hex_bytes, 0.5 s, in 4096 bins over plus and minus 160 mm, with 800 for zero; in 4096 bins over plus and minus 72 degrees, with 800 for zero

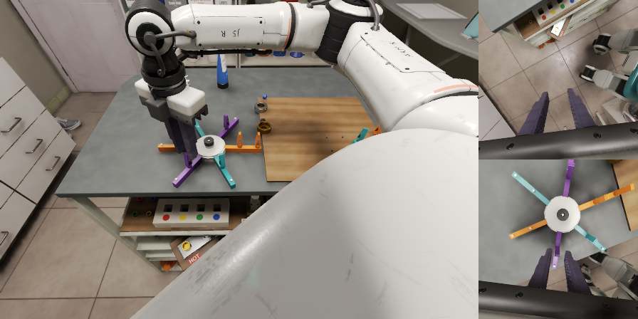R -125 371 337, 0 100 0, 85 0 -52, 27. L -328 275 17, 0 100 0, 95 0 -33, 40. Base. Head -42 50. Camera 453, 0 77 64, 100 0 0

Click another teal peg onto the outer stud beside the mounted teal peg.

ADFBA96F2801800903CAC800800800800800800AFC800800800800800
